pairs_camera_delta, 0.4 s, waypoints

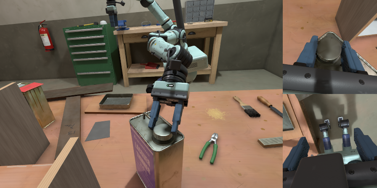R -204 -527 1155, 8 89 45, 9 -46 89, 94. L 55 83 385, -28 87 -41, -91 -11 39, 48. Camera 520, -8 -89 -45

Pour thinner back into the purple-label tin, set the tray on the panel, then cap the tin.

R: position x=+0 y=+0 z=+0 | L: position x=+0 y=+2 z=+2 rotation rx=+1.8 ry=+14.0 rz=+7.2 grip=+15
